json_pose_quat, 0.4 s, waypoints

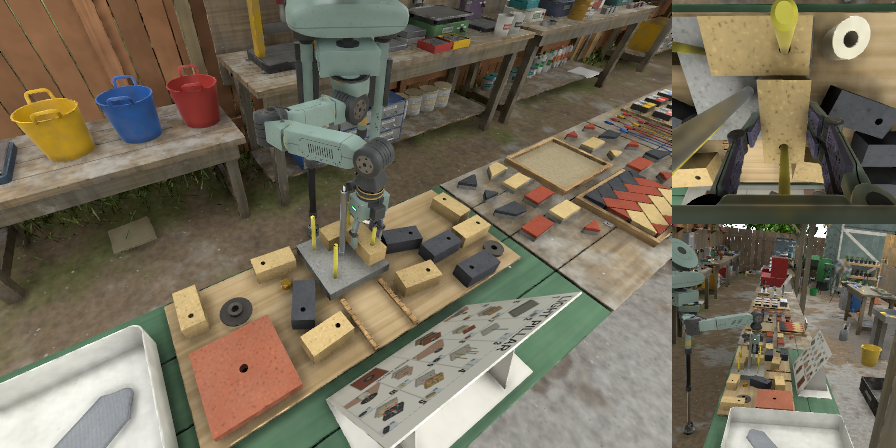R 750 -30 105, 1 0 -100, -42 91 0, 54. Base. Camera 1303 -182 715, -70 9 -70, 12 99 1
{"arm": {"position": [0.750, -0.030, 0.105], "rotation": [0.003, -0.213, 0.977, -0.002], "gripper": 0.054}, "base": [0.000, 0.000, 0.000]}

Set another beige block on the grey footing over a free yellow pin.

{"arm": {"position": [0.749, -0.030, 0.087], "rotation": [0.004, -0.213, 0.977, -0.002], "gripper": 0.044}}
